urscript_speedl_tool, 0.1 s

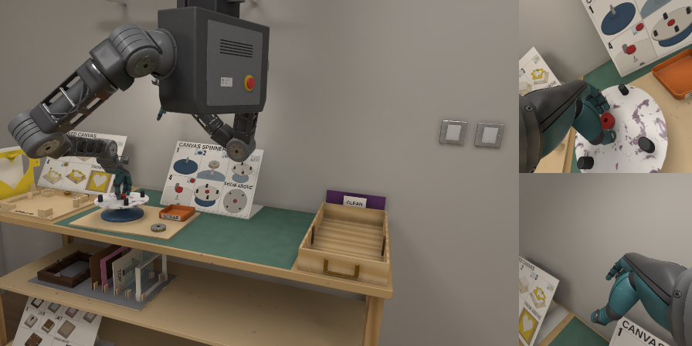R -421 144 1643, -46 85 25, 6 -25 97, 48, tips 15 3 124, 15 90 125, 6 44 74, -10 40 66. L -513 437 1379, -1 100 0, -9 0 -100, 43, tips 15 -18 124, 24 -76 125, 6 -76 125, -10 -41 66. Base. Camera 533, 1 23 97, 100 -5 0

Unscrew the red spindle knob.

speedl(in_tool([0.000, 0.000, 0.000, 0.00, 0.00, 0.00]), a=5) # right
rq_move(127) # right
set_thumb([0.000, 0.000, 0.000]) # right
set_index([0.000, 0.000, 0.000]) # right
set_middle([0.000, 0.000, 0.000]) # right
set_ring([0.000, 0.000, 0.000]) # right
speedl(in_tool([-0.004, 0.002, 0.003, 0.00, 0.00, 1.35]), a=5) # left
rq_move(142) # left
set_thumb([0.000, 0.000, 0.000]) # left
set_index([0.000, 0.000, 0.000]) # left
set_middle([0.000, 0.000, 0.000]) # left
set_ring([0.000, 0.000, 0.000]) # left
set_base([0.000, 0.000, 0.00])
